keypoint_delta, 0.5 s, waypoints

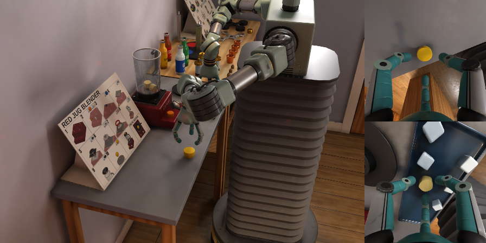R 131 1051 1833, 0 100 0, 88 0 -48, 47, tips 0 -31 147, 28 16 147, -27 16 147. L 28 994 1357, 0 100 0, 23 0 97, 64, tips 0 40 146, 35 -20 147, -34 -20 146. Base. Camera 1084, 0 56 83, 100 0 0

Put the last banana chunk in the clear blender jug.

R500506500516499492484499509t500512500i489494500m510494500 L500500500499500495501500504t500499500i499500499m500500500 B500500500
